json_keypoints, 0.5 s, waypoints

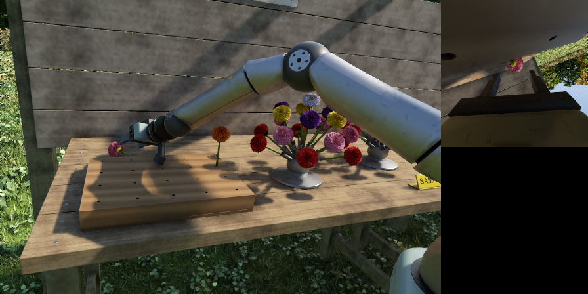R 894 -70 59, 88 -4 -47, 20 93 30, 63. Base. Camera 205 537 349, 49 -82 -30, -84 -53 8
{"arm": {"points": [788.4, -65.0, 115.0, 885.9, -109.1, 46.5, 902.7, -31.2, 71.1]}, "base": [0.0, 0.0, 0.000]}

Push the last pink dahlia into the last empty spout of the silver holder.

{"arm": {"points": [825.5, -65.5, 91.1, 924.4, -109.7, 25.8, 939.6, -34.4, 46.3]}}
